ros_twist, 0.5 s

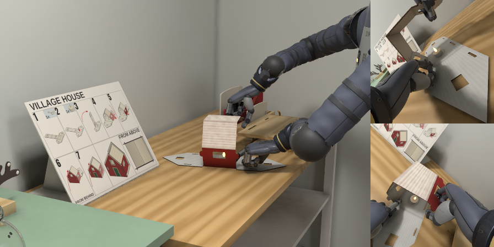R 452 -230 120, 2 10 -99, 99 -15 0, 10, tips 17 29 122, 18 63 123, 6 46 64, -10 43 56, -22 42 51. L 414 -114 -9, 29 -6 -95, -94 19 -30, 0, tips 33 -78 95, 29 -110 121, 5 -40 64, -10 -38 59, -22 -37 55. Base. Camera 481 1485 520, 8 -97 -23, -100 -9 0

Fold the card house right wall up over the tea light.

right_twist: {linear: {x: -0.002, y: -0.007, z: -0.076}, angular: {x: -0.28, y: 0.05, z: 0.00}}
right_gripper: {position: 0.011}
right_thumb: {thumb_x: 0.000, thumb_y: -0.002, thumb_z: 0.002}
right_index: {index_x: 0.000, index_y: 0.000, index_z: 0.000}
right_middle: {middle_x: 0.000, middle_y: -0.002, middle_z: -0.002}
right_ring: {ring_x: 0.000, ring_y: 0.000, ring_z: 0.000}
right_little: {little_x: 0.000, little_y: 0.000, little_z: 0.000}
left_twist: {linear: {x: 0.000, y: 0.000, z: 0.000}, angular: {x: 0.00, y: 0.00, z: 0.00}}
left_gripper: {position: 0.000}
left_thumb: {thumb_x: 0.000, thumb_y: 0.000, thumb_z: 0.000}
left_index: {index_x: -0.001, index_y: 0.000, index_z: -0.002}
left_middle: {middle_x: 0.000, middle_y: 0.000, middle_z: 0.000}
left_ring: {ring_x: 0.000, ring_y: 0.000, ring_z: 0.000}
left_little: {little_x: 0.000, little_y: 0.000, little_z: 0.000}
cmd_vel: {linear: {x: 0.000, y: 0.000}, angular: {z: 0.000}}
